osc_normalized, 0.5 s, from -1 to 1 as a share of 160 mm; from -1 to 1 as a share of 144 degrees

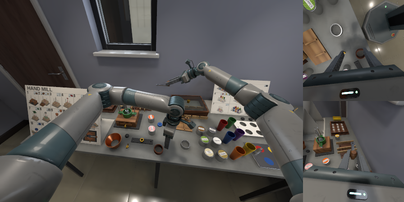R 854 -52 270, 32 76 -57, 92 -39 0, 27. L 474 -61 101, 0 0 -100, -94 34 0, 78. Base. Camera 143 8 640, 78 8 -62, 10 -100 0

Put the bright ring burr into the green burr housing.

[0.000, -0.005, 0.000, 0.000, 0.000, 0.000, 1.00, 0.147, -0.555, -0.153, 0.000, 0.001, 0.092, -0.22, 0.000, 0.000, 0.000]
